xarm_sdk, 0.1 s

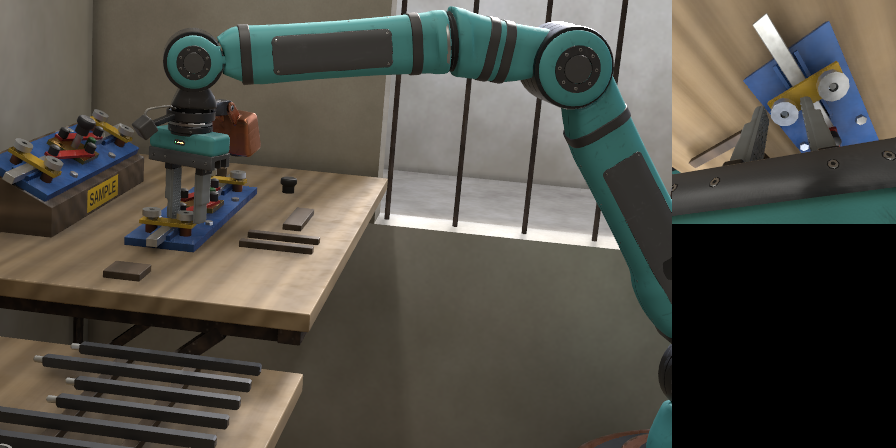R 857 350 47, 0 0 -100, 97 -23 0, 36. Camera 250 1839 447, 24 -94 -24, -96 -26 7
arm.set_servo_cartesian([857.0, 350.0, 47.1, 179.9, -0.3, 76.5])
arm.set_gripper_position(278)

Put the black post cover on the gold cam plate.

arm.set_servo_cartesian([857.2, 350.4, 56.3, 179.9, -0.3, 76.5])
arm.set_gripper_position(317)
